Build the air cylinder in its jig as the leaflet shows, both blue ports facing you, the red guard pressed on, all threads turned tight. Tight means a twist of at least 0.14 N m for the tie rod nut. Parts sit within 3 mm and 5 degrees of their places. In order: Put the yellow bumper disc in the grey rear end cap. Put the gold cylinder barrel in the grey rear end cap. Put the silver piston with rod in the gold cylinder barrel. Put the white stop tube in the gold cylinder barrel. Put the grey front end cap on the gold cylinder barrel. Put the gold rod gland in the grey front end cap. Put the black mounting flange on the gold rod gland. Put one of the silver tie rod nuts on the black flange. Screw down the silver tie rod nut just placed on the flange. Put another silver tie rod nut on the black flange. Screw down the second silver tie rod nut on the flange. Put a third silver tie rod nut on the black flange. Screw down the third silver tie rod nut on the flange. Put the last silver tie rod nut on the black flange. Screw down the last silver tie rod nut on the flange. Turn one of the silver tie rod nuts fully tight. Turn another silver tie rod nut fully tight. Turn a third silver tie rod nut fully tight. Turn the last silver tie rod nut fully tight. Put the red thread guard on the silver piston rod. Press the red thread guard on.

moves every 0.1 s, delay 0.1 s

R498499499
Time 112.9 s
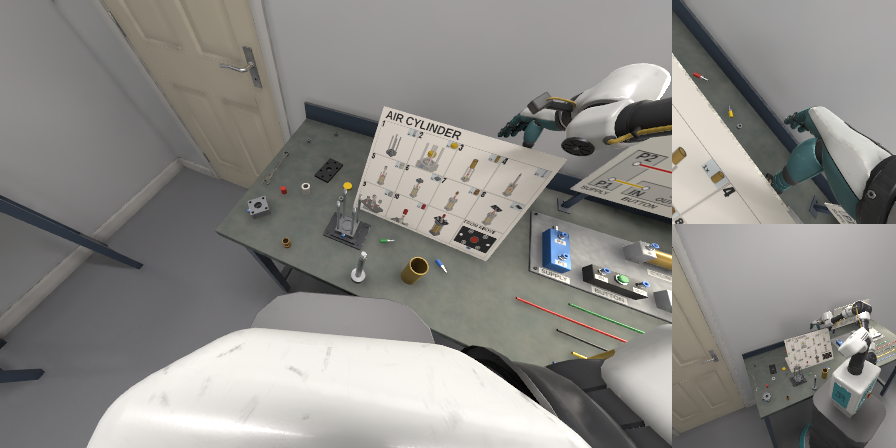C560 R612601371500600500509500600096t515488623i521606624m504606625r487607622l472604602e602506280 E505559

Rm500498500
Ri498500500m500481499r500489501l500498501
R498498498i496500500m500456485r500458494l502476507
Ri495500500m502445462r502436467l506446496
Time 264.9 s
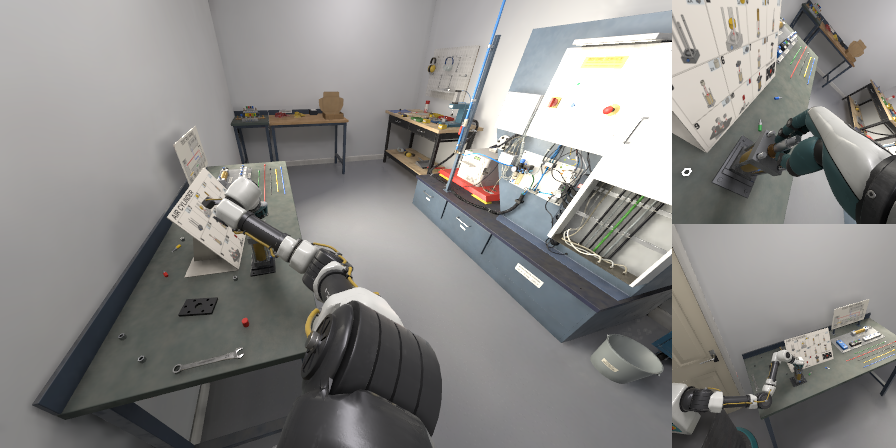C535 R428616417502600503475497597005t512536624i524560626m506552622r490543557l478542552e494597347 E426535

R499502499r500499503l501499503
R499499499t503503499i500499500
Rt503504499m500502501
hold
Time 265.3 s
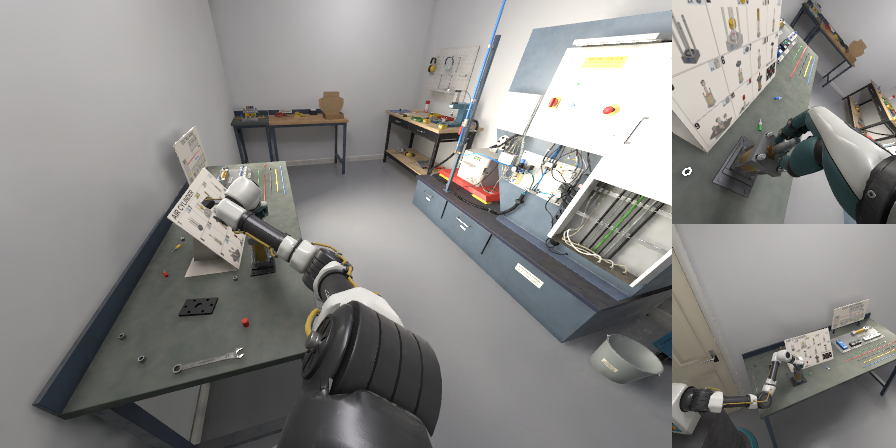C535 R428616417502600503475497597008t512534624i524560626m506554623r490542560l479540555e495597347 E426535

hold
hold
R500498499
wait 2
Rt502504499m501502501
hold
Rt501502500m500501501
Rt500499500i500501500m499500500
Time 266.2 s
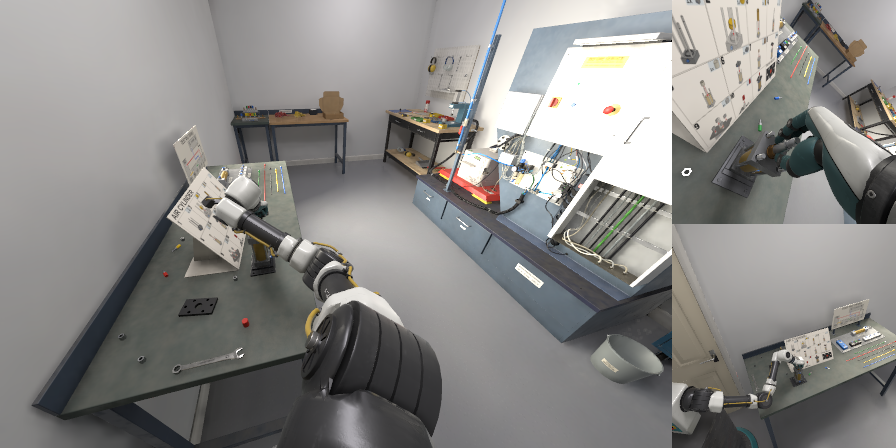C535 R428615417502600503475498597009t512534624i524560626m506555623r490542560l479540555e495597347 E426535

Rt500497500i500503500m499502500
Rt500496500i500506500m500505500
Rt502491500i500510500m500511501r500500502l500500502
Rt504491500m501511502r500498503
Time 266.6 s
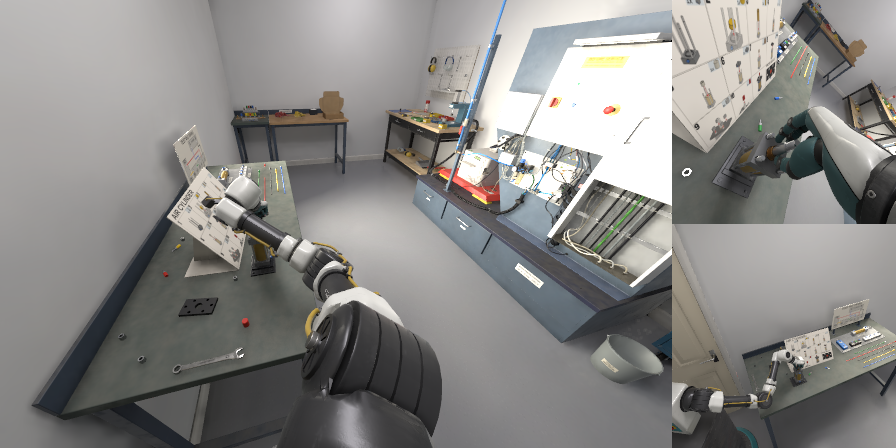C535 R428616417502600503475498597020t512528624i524566626m506561624r490542560l479540555e495597346 E426535

Ri500504500m501508501r500499504
Rt502499500m501504501r500499503l500500502
Rm500502500
Rr500500502
Rl500499501
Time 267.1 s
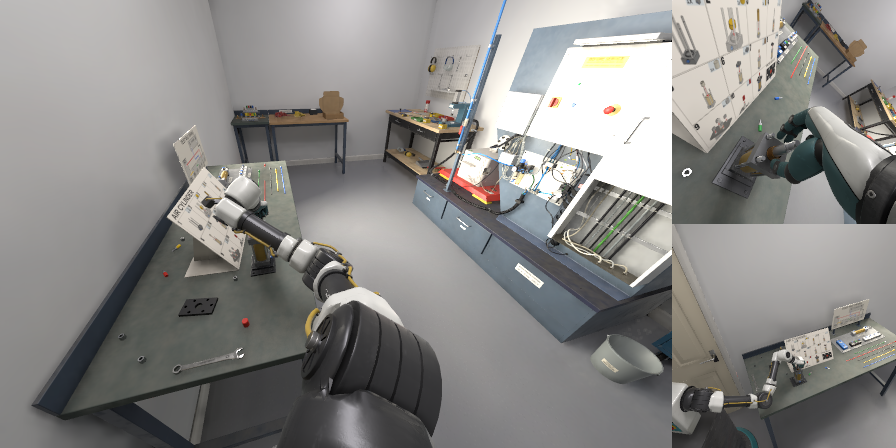C535 R428616417502600503475498597031t515524624i524570626m506569625r490540566l478540559e495597346 E426535

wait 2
R500495498t500491500i500509500m500510500l501500501
R500489498t500481500i500520500m500520500l501500501
R500475498t500482500
R498466497
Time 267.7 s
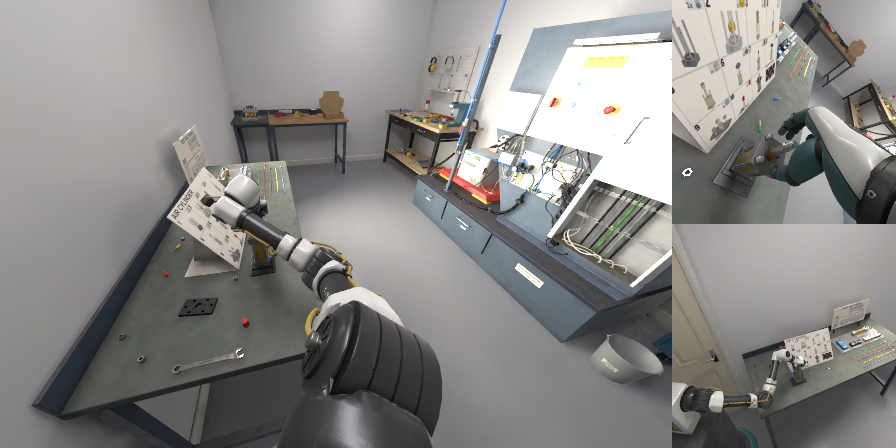C535 R428613417502600503475498597056t515512625i524583626m506583625r490540566l479539559e494597347 E426535

R487476487500501500500
R474495475
R466514467500502500500
R465523465500502500500
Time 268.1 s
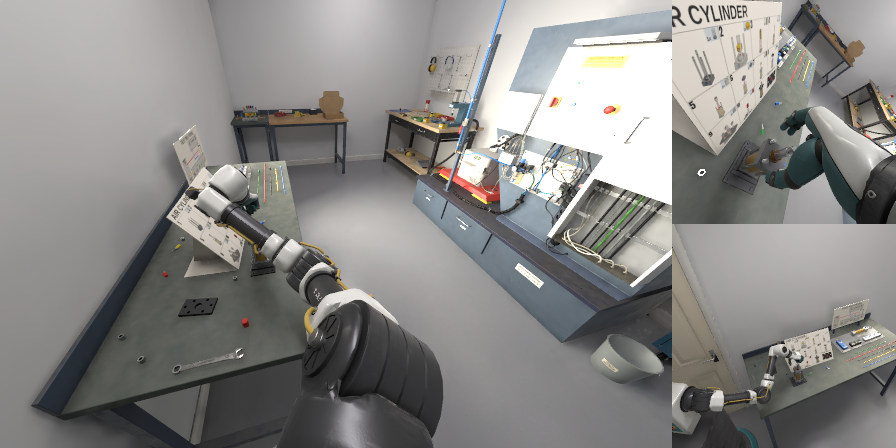C535 R421607411502600503476498597070t515504624i524590626m506589625r490540566l479539560e486596345 E426535

R468529463500503500500
R471530462499503501500
R474532460499503501500
R477533460499503500500
